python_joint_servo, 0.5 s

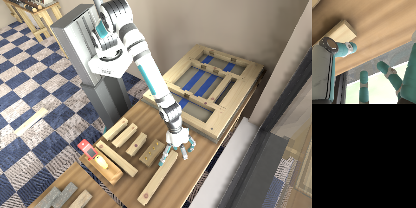R joints 34 47 90 1 28 -19, 606 -365 100, 22 -14 -96, 94 -24 25, 52, tips 0 -34 146, 113 -36 129, 20 28 147, -20 28 147, -112 -37 130. Torso joints 732. Base. Camera 714 -716 900, -32 55 -77, 92 37 -11
arm.servo_j([0.592, 0.819, 1.569, 0.013, 0.486, -0.338])
arm.gripper.move(0.052)
arm.move_thumb(0.000, -0.034, 0.146)
arm.move_index(0.113, -0.036, 0.129)
arm.move_middle(0.020, 0.028, 0.147)
arm.move_ring(-0.020, 0.028, 0.147)
arm.move_little(-0.112, -0.037, 0.130)
torso.move(0.732)
base.move(0.000, 0.000, 0.000)

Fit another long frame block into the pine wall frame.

arm.servo_j([0.760, 1.017, 1.192, 0.001, 0.904, -0.499])
arm.move_index(0.112, -0.036, 0.130)
arm.move_ring(-0.020, 0.027, 0.147)
arm.move_little(-0.114, -0.037, 0.128)
